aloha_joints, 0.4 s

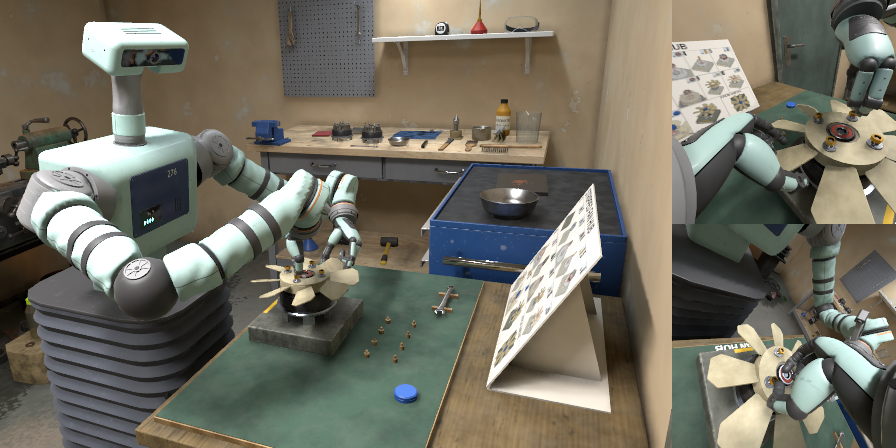R joints 72 38 -45 94 139 -107 -20, 433 -35 153, 1 0 -100, -52 85 -1, 7, tips 14 26 90, 15 54 92, 5 36 63. L joints 38 42 -23 114 92 -78 62, 463 75 122, -26 -59 -76, -92 40 0, 31, tips 13 -9 105, 13 -69 105, 5 -36 62. Torso joints 246. Base. Camera 885 -912 583, -37 87 -32, 93 37 -4
[0.669, 0.732, -0.396, 1.998, 1.610, -1.363, 1.090, 0.39, 0.013, -0.009, 0.105, 0.013, -0.069, 0.105, 0.005, -0.036, 0.062, 1.254, 0.663, -0.794, 1.648, 2.420, -1.863, -0.352, 0.08, 0.014, 0.026, 0.090, 0.015, 0.054, 0.092, 0.005, 0.036, 0.063, 0.246, 0.000, 0.000, 0.000]

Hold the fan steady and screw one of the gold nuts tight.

[0.669, 0.730, -0.398, 1.997, 1.606, -1.362, 1.090, 0.39, 0.013, -0.009, 0.104, 0.013, -0.069, 0.105, 0.005, -0.037, 0.062, 1.218, 0.695, -0.779, 1.718, 2.314, -1.763, -0.253, 0.09, 0.014, 0.026, 0.090, 0.015, 0.053, 0.092, 0.005, 0.036, 0.062, 0.246, 0.000, 0.000, 0.000]
